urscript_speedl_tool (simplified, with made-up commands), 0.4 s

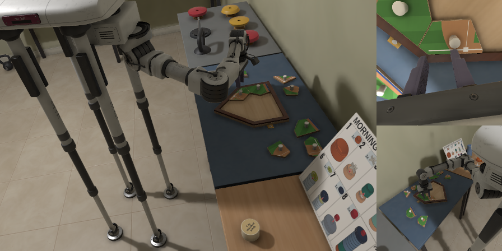R 121 860 1264, 0 100 0, -46 0 -89, 34. Base. Camera 929, -9 65 75, 99 14 0

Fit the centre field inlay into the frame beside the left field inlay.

speedl(in_tool([-0.094, -0.203, -0.001, 0.00, 0.00, 0.04]), a=5)
rq_move(176)
set_base([0.000, 0.000, 0.000])
